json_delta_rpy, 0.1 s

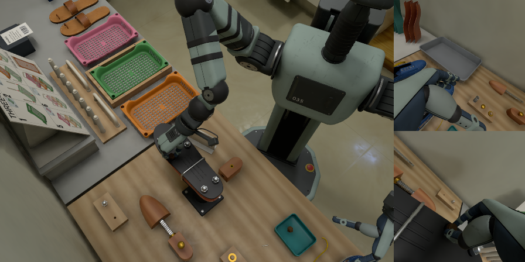R 441 -323 184, 6 -5 -100, 81 -58 8, 5, tips 19 26 104, 13 48 105, 6 38 53, -8 35 47. L 528 156 356, 24 -75 -61, -78 -52 33, 81, tips 13 10 103, 18 -89 104, 3 -89 105, -11 -90 102. Base. Camera 775 -75 1093, -43 -21 -88, -43 90 0

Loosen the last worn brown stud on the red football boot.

{"right": {"position": {"x": -0.5, "y": 0.1, "z": -0.2}, "rotation": {"roll": 0.2, "pitch": 0.0, "yaw": 4.3}, "grip": 0.00}}
